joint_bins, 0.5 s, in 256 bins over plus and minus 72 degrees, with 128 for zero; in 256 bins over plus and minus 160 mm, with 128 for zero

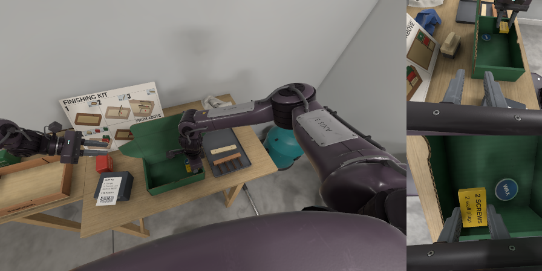R joints 75 18 -108 83 -65 -11 60, 448 -56 879, -1 0 -100, 100 8 -1, 35. L joints 65 58 -79 65 -63 47 14, 538 273 1020, 6 -82 -57, -100 -7 0, 28. Torso joints 865. Camera 127 -16 1566, 56 -15 -81, -25 -97 0

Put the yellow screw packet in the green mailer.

119 121 122 112 139 127 121 116 128 128 128 128 128 128 128 65 128
